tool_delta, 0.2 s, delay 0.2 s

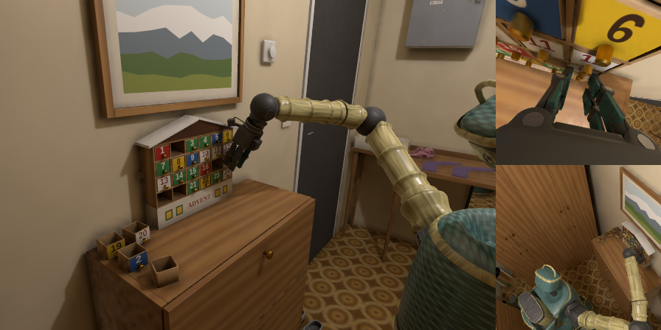R -38 322 999, -40 87 29, 59 0 81, 29. Camera 468, 1 32 95, 100 -3 0

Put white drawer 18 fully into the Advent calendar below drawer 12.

R479490490502500498501
